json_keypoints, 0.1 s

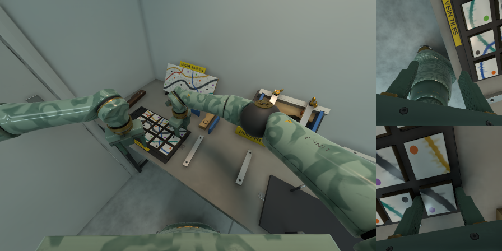R 536 34 24, -1 1 -100, 83 -55 -1, 50. L 396 207 102, -1 0 -100, 40 -92 0, 64. Base. Head 0 49. Camera 137 0 531, 65 0 -76, -1 -100 0
{"right": {"points": [537.3, 33.0, 144.3, 507.0, 53.1, 24.7, 565.2, 14.3, 23.9]}, "left": {"points": [397.1, 207.1, 222.4, 412.7, 168.4, 102.3, 379.2, 245.3, 102.4]}, "base": [0.0, 0.0, 0.000], "head": [-0.005, 0.857]}

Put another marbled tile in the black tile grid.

{"right": {"points": [537.0, 33.4, 150.8, 502.3, 56.4, 31.3, 568.9, 12.1, 30.2]}, "left": {"points": [396.9, 207.1, 222.5, 412.5, 168.4, 102.5, 379.1, 245.3, 102.6]}, "base": [0.2, 0.1, 0.000]}
